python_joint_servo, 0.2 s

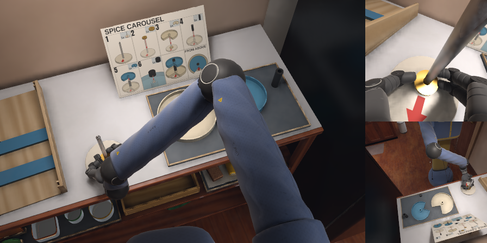R joints 87 -2 -131 103 -42 -62 -115, 736 196 29, 75 22 -62, 42 -89 19, 41, tips 0 -32 159, 15 26 158, -15 35 161. Torso joints 843. Base. Camera 74 -7 1339, 50 -7 -86, -15 -99 0
arm.servo_j([1.526, -0.027, -2.282, 1.790, -0.729, -1.089, -2.003])
arm.gripper.move(0.041)
arm.move_thumb(0.000, -0.032, 0.159)
arm.move_index(0.015, 0.026, 0.158)
arm.move_middle(-0.015, 0.035, 0.161)
torso.move(0.843)
base.move(0.000, 0.000, 0.000)

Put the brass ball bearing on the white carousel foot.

arm.servo_j([1.528, -0.025, -2.269, 1.798, -0.759, -1.093, -1.996])
arm.gripper.move(0.040)
arm.move_thumb(0.000, -0.033, 0.159)
arm.move_index(0.015, 0.027, 0.158)
arm.move_middle(-0.015, 0.035, 0.162)
